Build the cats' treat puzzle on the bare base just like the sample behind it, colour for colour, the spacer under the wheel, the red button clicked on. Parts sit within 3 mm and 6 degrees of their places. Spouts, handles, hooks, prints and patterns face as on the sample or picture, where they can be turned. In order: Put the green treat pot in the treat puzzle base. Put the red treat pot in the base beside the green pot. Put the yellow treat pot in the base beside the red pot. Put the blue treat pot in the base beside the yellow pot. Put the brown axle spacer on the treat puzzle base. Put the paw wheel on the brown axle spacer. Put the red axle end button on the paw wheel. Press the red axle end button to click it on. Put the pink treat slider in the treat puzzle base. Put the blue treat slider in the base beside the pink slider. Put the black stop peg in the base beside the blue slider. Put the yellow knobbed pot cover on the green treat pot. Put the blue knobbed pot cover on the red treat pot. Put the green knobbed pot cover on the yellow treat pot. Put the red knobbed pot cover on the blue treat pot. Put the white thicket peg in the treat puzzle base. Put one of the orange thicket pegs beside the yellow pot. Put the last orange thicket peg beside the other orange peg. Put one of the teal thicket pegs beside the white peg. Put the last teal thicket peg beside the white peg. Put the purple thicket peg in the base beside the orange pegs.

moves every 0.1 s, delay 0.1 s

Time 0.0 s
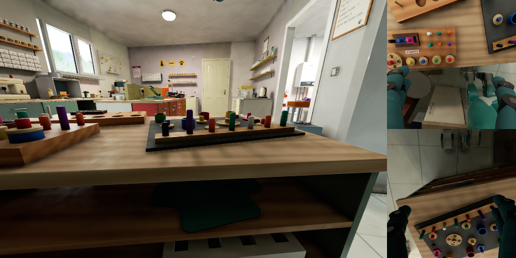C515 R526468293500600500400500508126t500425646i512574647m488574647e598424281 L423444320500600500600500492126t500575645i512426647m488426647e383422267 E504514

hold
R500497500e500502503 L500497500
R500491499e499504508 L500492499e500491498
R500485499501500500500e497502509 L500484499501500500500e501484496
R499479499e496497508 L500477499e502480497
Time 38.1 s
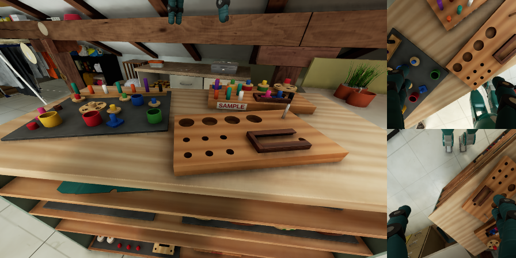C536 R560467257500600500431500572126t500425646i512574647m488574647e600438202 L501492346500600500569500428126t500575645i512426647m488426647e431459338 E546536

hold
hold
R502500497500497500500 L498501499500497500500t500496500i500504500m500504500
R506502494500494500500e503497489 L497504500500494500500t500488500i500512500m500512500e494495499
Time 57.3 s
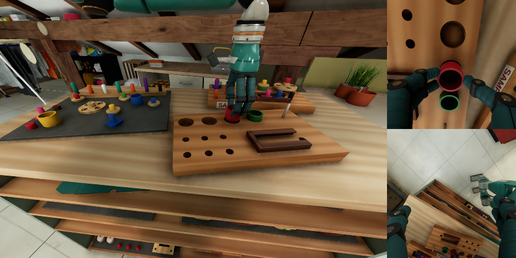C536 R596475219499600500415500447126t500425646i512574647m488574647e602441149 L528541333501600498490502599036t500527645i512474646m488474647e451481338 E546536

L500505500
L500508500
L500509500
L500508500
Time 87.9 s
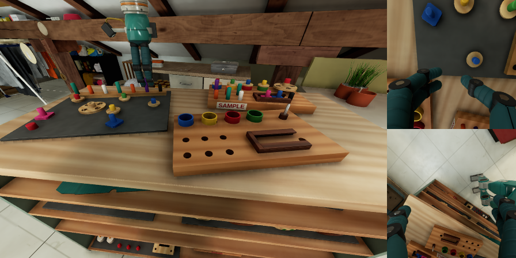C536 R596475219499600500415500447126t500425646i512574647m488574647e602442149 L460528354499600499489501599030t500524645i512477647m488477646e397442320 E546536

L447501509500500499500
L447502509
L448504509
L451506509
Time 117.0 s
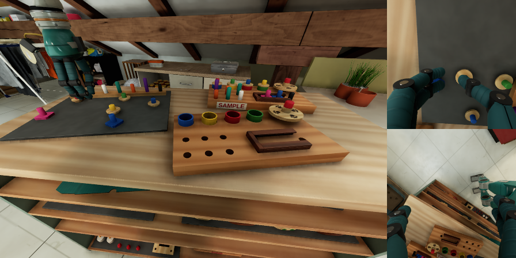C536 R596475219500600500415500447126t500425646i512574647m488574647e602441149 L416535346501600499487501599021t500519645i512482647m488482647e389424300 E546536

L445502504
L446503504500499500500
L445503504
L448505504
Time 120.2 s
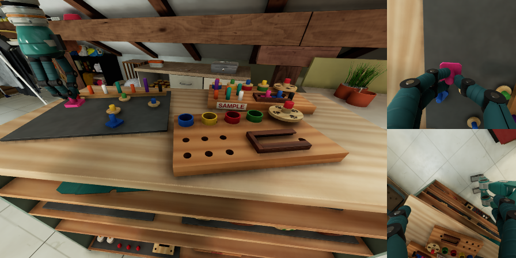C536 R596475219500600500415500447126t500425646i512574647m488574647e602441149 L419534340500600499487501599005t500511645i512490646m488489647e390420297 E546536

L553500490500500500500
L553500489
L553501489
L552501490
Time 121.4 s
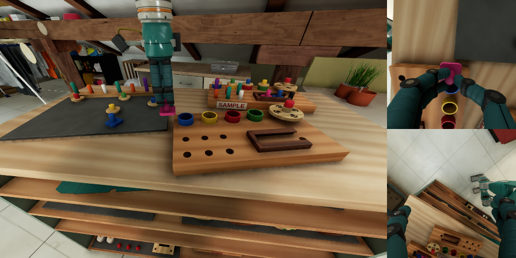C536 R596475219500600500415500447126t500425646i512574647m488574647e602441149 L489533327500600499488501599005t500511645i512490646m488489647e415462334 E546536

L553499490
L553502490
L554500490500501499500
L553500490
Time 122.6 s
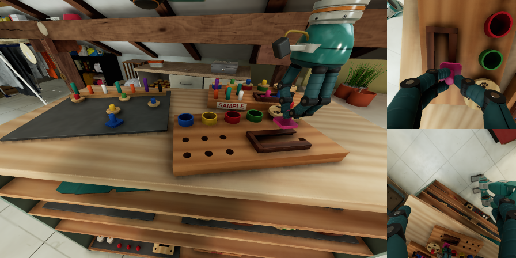C536 R596475219500600500415500447126t500425646i512574647m488574647e602441149 L557534313500600498490502599005t500511645i512490646m488489647e483479329 E546536

L526506495
L524509496
L519512497
L513514498
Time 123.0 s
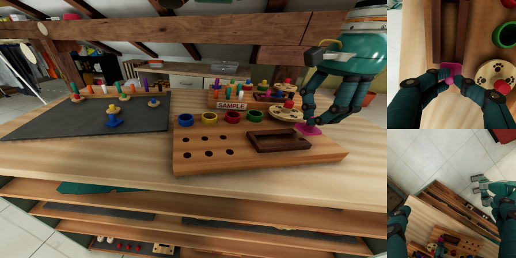C536 R596475219500600500415500447126t500425646i512574647m488574647e602441149 L567538311500600498490501599005t500511645i512490646m488489647e492480323 E546536

L506512499
hold
hold
L500500500
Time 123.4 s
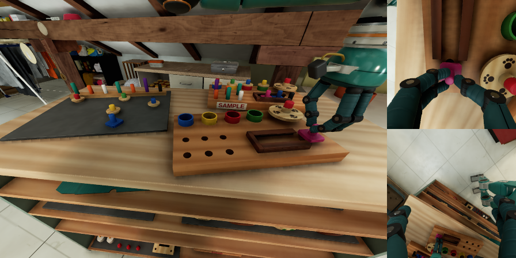C536 R596475219500600500415500447126t500425646i512574647m488574647e602441149 L569541311500600499490501599005t500511645i512490646m488489647e494481322 E546536

hold
L500501500
L499503499498499500500
L497505499
L495504499499499500500
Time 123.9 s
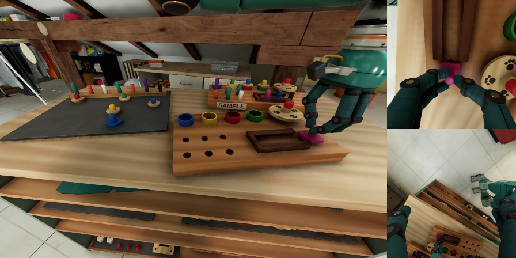C536 R596475219500600500415500447126t500425646i512574647m488574647e602441149 L568542311500600497489503599005t500511645i512490646m488489647e493482322 E546536

L494502499
L492500499
L489500499
L484500499
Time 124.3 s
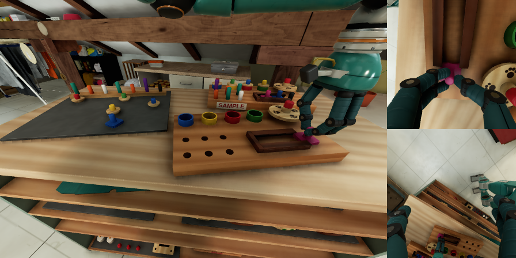C536 R596475219500600500415500447126t500425646i512574647m488574647e602441149 L565543310500600497489503599005t500511645i512490646m488489646e490483324 E546536

L479500498
L477500497
L477500497
L477500498
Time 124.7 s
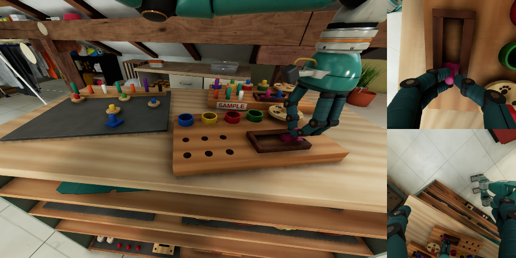C536 R596475219500600500415500447126t500425646i512574647m488574647e602441149 L555542309500600497489503599005t500511645i512490646m488489646e481484329 E546536

L478500498
L478501498
L482501498
L487500498
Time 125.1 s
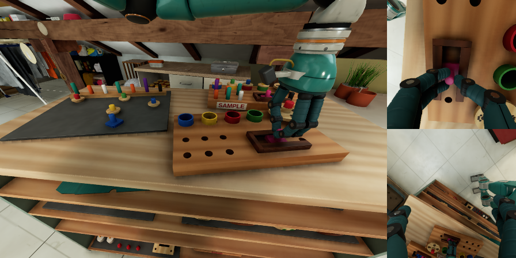C536 R596475219500600500415500447126t500425646i512574647m488574647e602441149 L546543309501600497489503599005t500511645i512490646m488489646e473484332 E546536

L492500499
hold
hold
hold
Lt500495498i500504499m500505498
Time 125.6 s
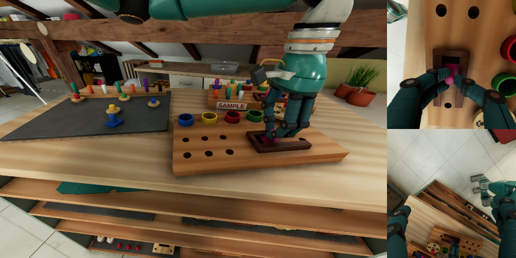C536 R596475219500600500415500447126t500425646i512574647m488574647e602441149 L544543308500600497489503599005t500511645i512490646m488489646e471484333 E546536

Lt500499500i500501500m500501500
Lt500502500i500499500m500499500
Lt500503500i500497500m500497500
Lt500504500i500496500m500496500
Lt500505500i500493500m500494500
Li500493500m500494500
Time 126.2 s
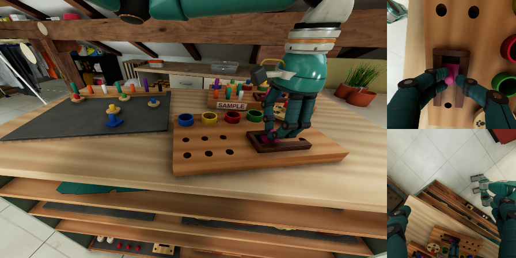C536 R596475219500600500415500447126t500425646i512574647m488574647e602441149 L544542308500600497489503599014t500516646i512486647m488485647e471484333 E546536

Li500494500
Li500498500m500498500
hold
L500496500i500501500m500501500
L500489500
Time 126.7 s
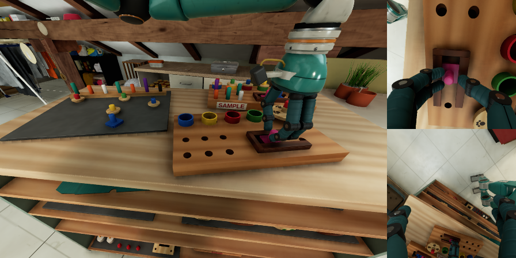C536 R596475219500600500415500447126t500425646i512574647m488574647e602441149 L544542308500600497489503599021t500519646i512481647m488481647e471484333 E546536

L492483502
L478480505
L465484510500503500500e467485512
L456492512500508500500
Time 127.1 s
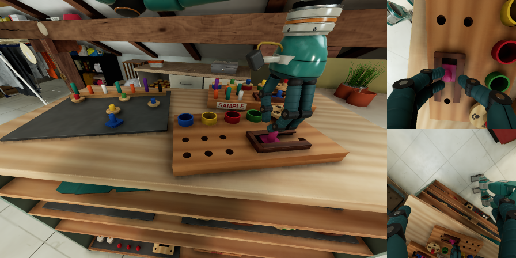C536 R596475219500600500415500447126t500425646i512574647m488574647e602441149 L538535310501600497489503599020t500519646i512482647m488482647e463479337 E546536

L452498513500510500500
L451501513500509501500
L450502513500508501500
L450502513501507500500
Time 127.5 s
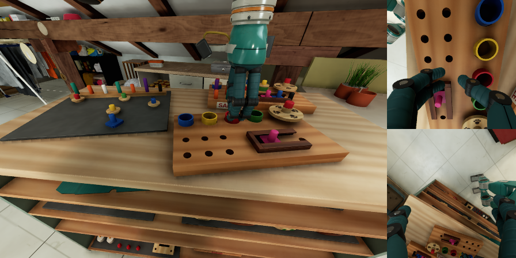C536 R596475219500600500415500447126t500425646i512574647m488574647e602441149 L517534316500600497503503600020t500519646i512482647m488482647e441475339 E546536

L449502514501507500500
L450501514500507501500
L451501513500508501500
L450502513500508500500
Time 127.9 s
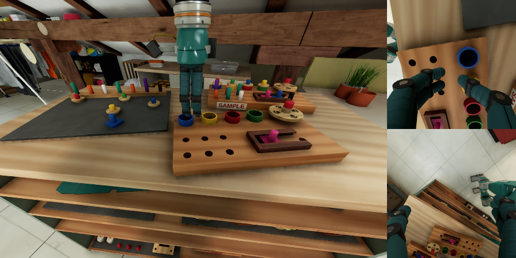C536 R596475219500600500415500447126t500425646i512574647m488574647e602441149 L495535322500600498513502599020t500519646i512482647m488482647e418465335 E546536

L450502513500507500500
L450501513500507501500
L451501513500507501500
L451502513500508500500
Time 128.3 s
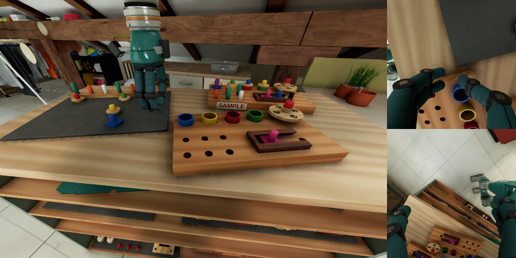C536 R596475219500600500415500447126t500425646i512574647m488574647e602441149 L473536328500600498524502597020t500519646i512482647m488482647e400449324 E546536

L450502514501508500500
L450502514501509500500
L454504513500508500500
L459507512500506500500
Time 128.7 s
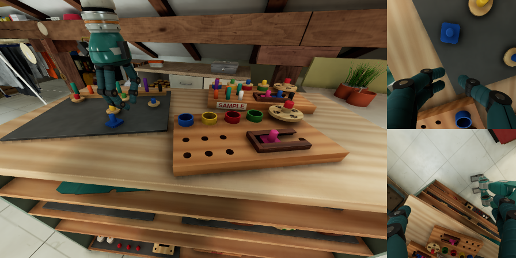C536 R596475219500600500415500447126t500425646i512574647m488574647e602441149 L451537335501600499536500593020t500519646i512482647m488482647e394432312 E546536

L469511509500504500500
L481513505
L491511502
hold
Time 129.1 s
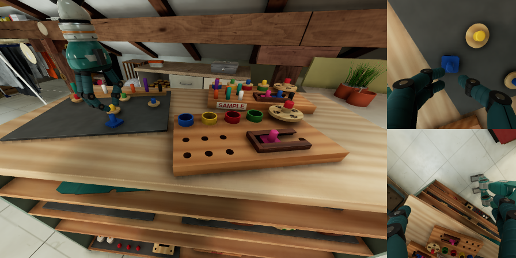C536 R596475219500600500415500447126t500425646i512574647m488574647e602441149 L439542338501600499540500591020t500519646i512482647m488482647e393430310 E546536

L500501500
hold
hold
L501507501
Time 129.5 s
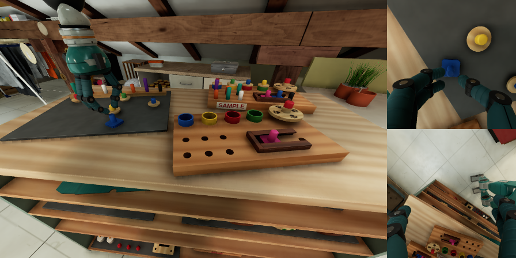C536 R596475219500600500415500447126t500425646i512574647m488574647e602441149 L439542338501600499540500591020t500519646i512482647m488482647e393430310 E546536

L501513501t500496500i500504500m500504500
L500515500t500495500i500505500m500505500
L500513500t500495500i500505500m500505500
L500507500t500495500i500505500m500505500
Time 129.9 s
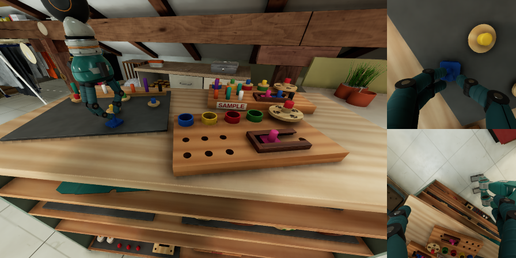C536 R596475219500600500415500447126t500425646i512574647m488574647e602441149 L439548338501600499540500591012t500514646i512486647m488486647e394434313 E546536

Lt500495500i500505500m500505500
Lt500497500i500505500m500505500
L500499500t500498499i500502499m500502499
L500492500t500493497i500505498m500504498
L503484499t500489494i500507496m500507496
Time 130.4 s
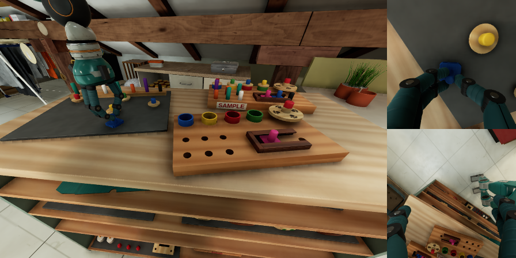C536 R596475219500600500415500447126t500425646i512574647m488574647e602441149 L439548338501600499540500591007t500513646i512488647m488489647e394434313 E546536

L515474497t500488494i500508496m500508496
L529469494t500489495i500509496
L540474492m500508497
L547483491500498501500t500490496
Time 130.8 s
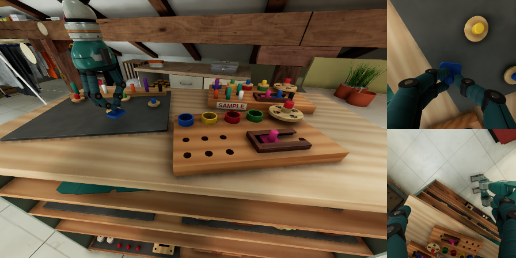C536 R596475219500600500415500447126t500425646i512574647m488574647e602441149 L448537336501600499540500591005t500511645i512489646m488489646e394432312 E546536

L551489490500493500500
L552493490500490500500
L552496490500490500500e525543533
L553498490500491500500
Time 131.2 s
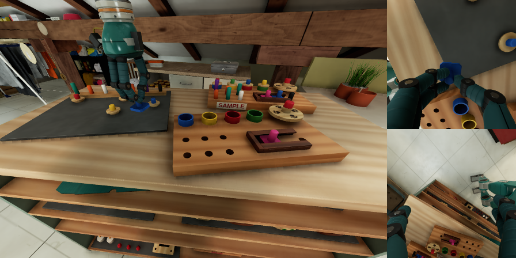C536 R596475219500600500415500447126t500425646i512574647m488574647e602441149 L470532331500600499531501595005t500511645i512489646m488489646e401450325 E546536

L553499490500492500500
L553500489500493499500
L553500489501494499500
L552500489500494500500
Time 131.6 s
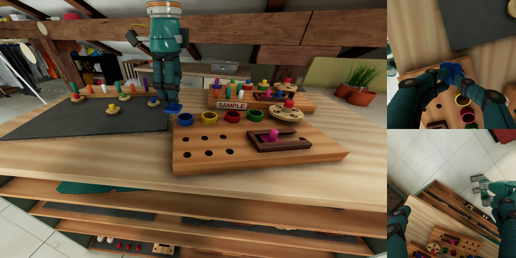C536 R596475219500600500415500447126t500425646i512574647m488574647e602441149 L493531327500600499520501598005t500511645i512489646m488489646e422466336 E546536

L552501489500494500500
L553501490500494499500e555516505
L553500490500494499500
L552499490500494500500
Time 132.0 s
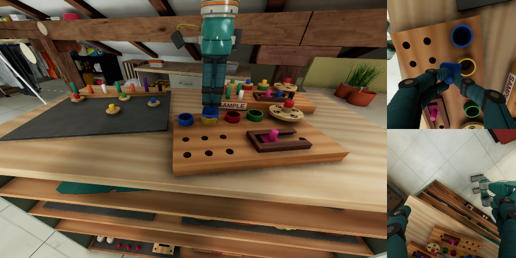C536 R596475219500600500415500447126t500425646i512574647m488574647e602441149 L517531322500600499511501599005t500511645i512489646m488489646e446475339 E546536

L552501489500494500500
L553500489500494499500
L553501489500493499500
L551501490500492499500
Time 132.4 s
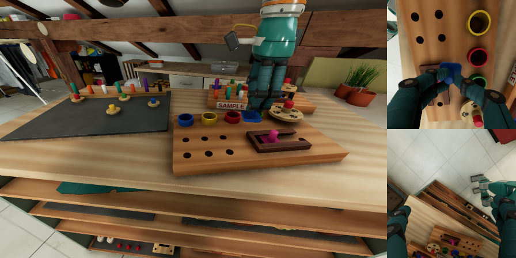C536 R596475219500600500415500447126t500425646i512574647m488574647e602441149 L540532317499600499502501600005t500511645i512489646m488489646e469478335 E546536

L544502491501492500500
L536504493501493500500
L530506494500496499500
L526508495
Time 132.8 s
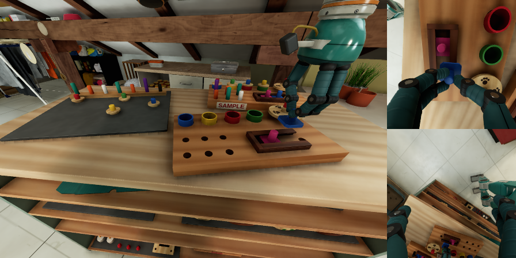C536 R596475219500600500415500447126t500425646i512574647m488574647e602441149 L558533313499600499491501600005t500511645i512489646m488489646e485479328 E546536

L523510496
L520513496
L514515497
L508515499
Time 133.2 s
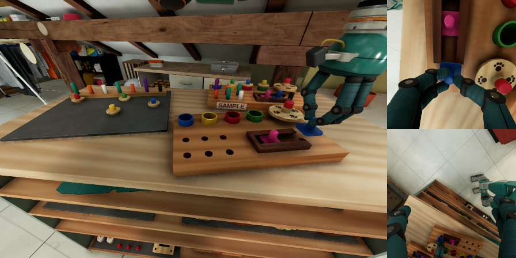C536 R596475219500600500415500447126t500425646i512574647m488574647e602441149 L567538311499600499490501600005t500511645i512489646m488489646e493481322 E546536

L502510500
hold
hold
hold
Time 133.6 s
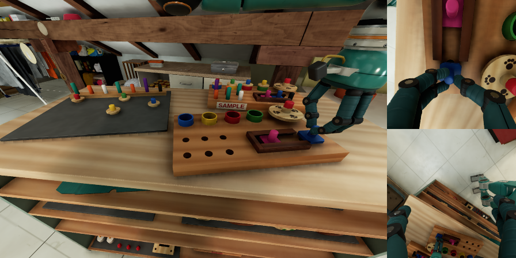C536 R596475219500600500415500447126t500425646i512574647m488574647e602441149 L568541311500600499490501600005t500511645i512489646m488489646e494482322 E546536

L500501501498498500500
L499502501496497501500
L498503500
L496502500499499500500
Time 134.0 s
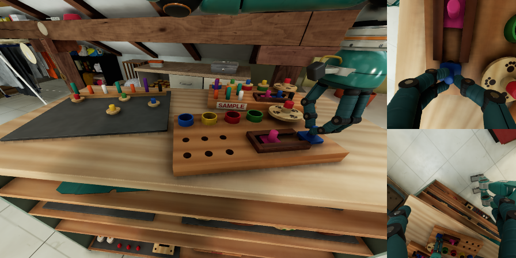C536 R596475219500600500415500447126t500425646i512574647m488574647e602441149 L568542311499600496488504599005t500511645i512489646m488489646e493483321 E546536

L493501500
L491500499
L486500499
L482500498
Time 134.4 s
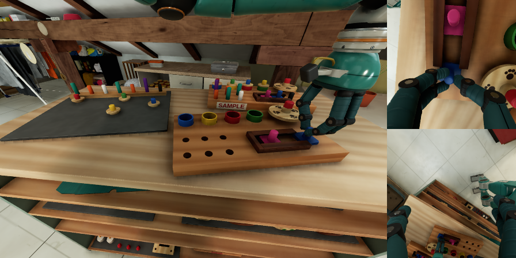C536 R596475219500600500415500447126t500425646i512574647m488574647e602441149 L564542310499600496487504599005t500511645i512489646m488489646e489484324 E546536

L479500498499500500500
L479500498
L483500498
L489500498
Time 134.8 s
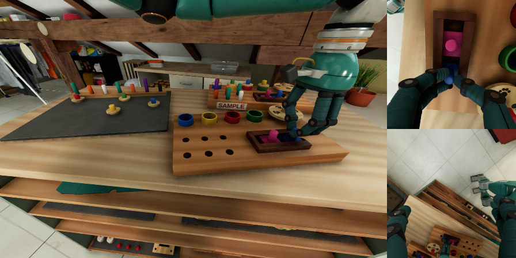C536 R596475219500600500415500447126t500425646i512574647m488574647e602441149 L555543309500600495487505599005t500511645i512489646m488489646e482485328 E546536

L494500499500500501500
hold
hold
hold
Lt500495498i500505498m500504498
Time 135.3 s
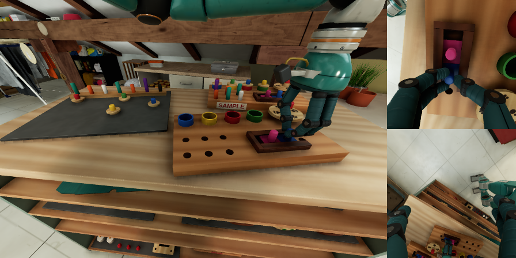C536 R596475219500600500415500447126t500425646i512574647m488574647e602441149 L554543309499600495487505599005t500511645i512489646m488489646e481485329 E546536

Lt500500501i500501500m500501500
Lt500501500i500498500m500498500
Lt500503500i500497500m500497500
Lt500504499i500496500m500496500
Lt500506500i500495500m500495500
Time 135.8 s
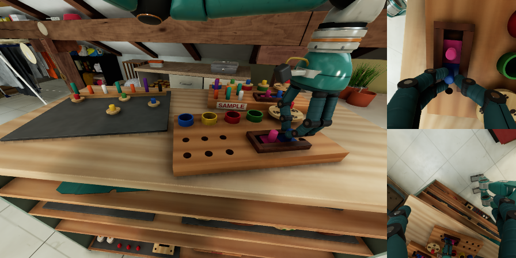C536 R596475219500600500415500447126t500425646i512574647m488574647e602441149 L554542309499600495487505599010t500513645i512486647m488487646e481485329 E546536

Li500495500m500494500
Li500497500m500496500
Li500499500m500498500
hold
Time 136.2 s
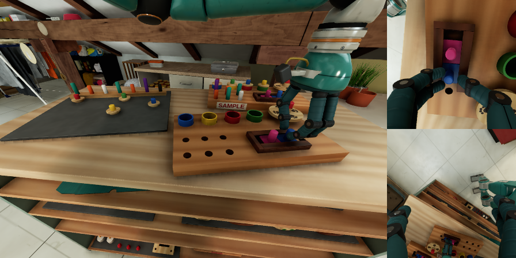C536 R596475219500600500415500447126t500425646i512574647m488574647e602441149 L554542309499600495487505599020t500519646i512482647m488482646e481485329 E546536

L500496500
L500488500
L494481507
L482479518
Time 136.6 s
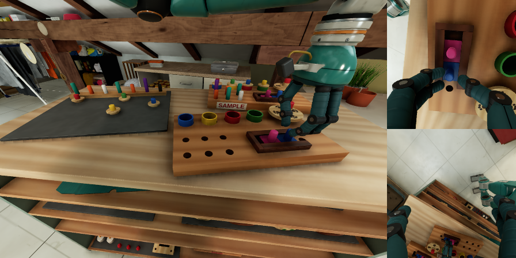C536 R596475219500600500415500447126t500425646i512574647m488574647e602441149 L553538310499600495487505599020t500519646i512482647m488482646e480482330 E546536

L471483528
L464491534501500500500
L461497537
L461500538
